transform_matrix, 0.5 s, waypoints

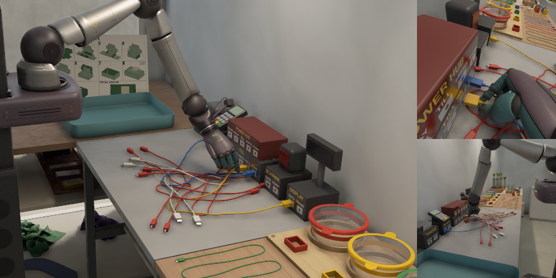R 614 -111 30, 42 -3 -91, -7 -100 0, 0, tips 16 39 125, 19 55 127, 7 44 69, -10 40 61, -21 39 55. Base. Camera -225 -1654 799, 41 84 -36, 91 -42 4
matrix: 0.905 -0.066 0.420 0.614 -0.060 -0.998 -0.028 -0.111 0.421 0.000 -0.907 0.030; gripper: 0.000; thumb: 0.016 0.039 0.125; index: 0.019 0.055 0.127; middle: 0.007 0.044 0.069; ring: -0.010 0.040 0.061; little: -0.021 0.039 0.055
base: 0.000 0.000 0.000

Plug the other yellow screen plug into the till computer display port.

matrix: 0.905 -0.064 0.421 0.615 -0.059 -0.998 -0.026 -0.110 0.422 -0.001 -0.907 0.030; thumb: 0.016 0.042 0.122; index: 0.017 0.051 0.124; middle: 0.006 0.044 0.071; ring: -0.009 0.040 0.062; little: -0.021 0.039 0.057
